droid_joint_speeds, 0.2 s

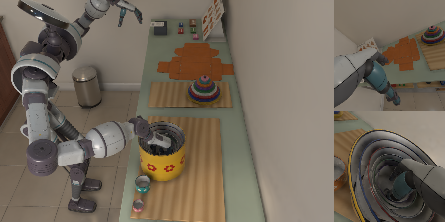R joints 95 72 -87 114 55 -56 50, 672 -353 80, -6 1 -100, 100 6 -6, 18, tips 25 38 151, 21 98 155, 8 55 93. L joints 1 65 64 135 71 -109 37, 403 555 370, 0 0 -100, -92 -38 0, 119, tips 21 14 152, 30 -130 154, 6 -130 154. Torso joints 492. Base. Camera 796 -1473 1373, -6 75 -66, 100 6 -2

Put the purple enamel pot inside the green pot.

[-0.02, -0.02, 0.00, -0.02, -0.01, 0.01, 0.00, 0.73, -0.003, 0.048, 0.004, 0.004, -0.060, 0.004, 0.000, 0.000, 0.000, 0.00, 0.00, 0.00, 0.00, 0.00, 0.00, 0.01, 0.00, 0.000, 0.000, 0.000, 0.000, 0.000, 0.000, 0.000, 0.000, 0.000, 0.000, 0.000, 0.000, 0.00]
